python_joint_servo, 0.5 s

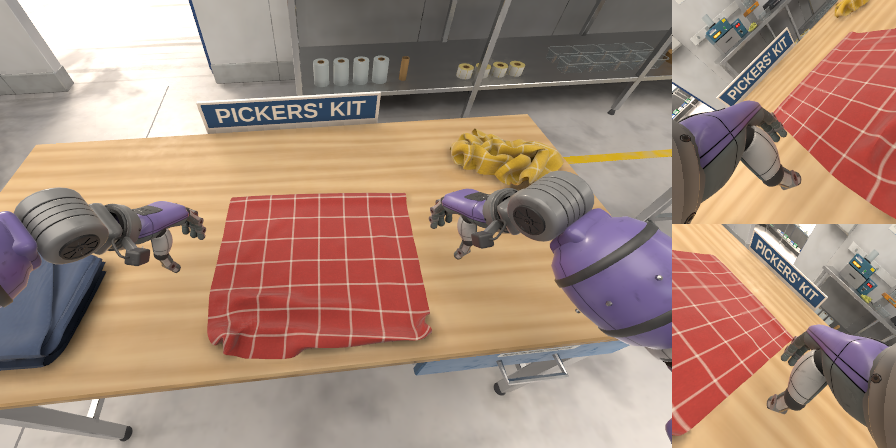R joints 25 46 -18 113 39 -65 15, 455 -248 893, 0 0 -100, 96 26 0, 60, tips 15 9 125, 21 84 125, 4 85 125, -12 85 122. L joints 66 65 -75 108 48 -41 33, 470 241 892, 0 -1 -100, -93 37 0, 60, tips 15 -9 124, 21 -84 125, 4 -84 126, -12 -85 122. Torso joints 497. Base. Head -5 52. Camera 123 -6 1384, 61 -5 -79, -9 -100 0
right.servo_j([0.438, 0.806, -0.315, 1.967, 0.674, -1.134, 0.260])
right.gripper.move(0.060)
right.move_thumb(0.015, 0.009, 0.125)
right.move_index(0.021, 0.084, 0.125)
right.move_middle(0.004, 0.085, 0.125)
right.move_ring(-0.012, 0.085, 0.122)
left.servo_j([1.157, 1.139, -1.304, 1.881, 0.839, -0.717, 0.572])
left.gripper.move(0.060)
left.move_thumb(0.015, -0.009, 0.124)
left.move_index(0.021, -0.084, 0.125)
left.move_middle(0.004, -0.084, 0.126)
left.move_ring(-0.012, -0.085, 0.122)
torso.move(0.497)
base.move(0.000, 0.000, 0.000)
head.move(-0.086, 0.908)

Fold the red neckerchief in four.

right.servo_j([0.457, 0.648, -0.379, 1.974, 0.406, -1.228, 0.459])
right.gripper.move(0.039)
right.move_thumb(0.016, 0.021, 0.123)
right.move_index(0.021, 0.077, 0.125)
right.move_middle(0.004, 0.081, 0.125)
right.move_ring(-0.012, 0.081, 0.122)
left.servo_j([1.090, 1.013, -1.256, 1.888, 0.588, -0.871, 0.878])
left.gripper.move(0.040)
left.move_thumb(0.016, -0.021, 0.123)
left.move_index(0.021, -0.079, 0.125)
left.move_middle(0.004, -0.081, 0.125)
left.move_ring(-0.012, -0.081, 0.122)
head.move(-0.089, 0.906)
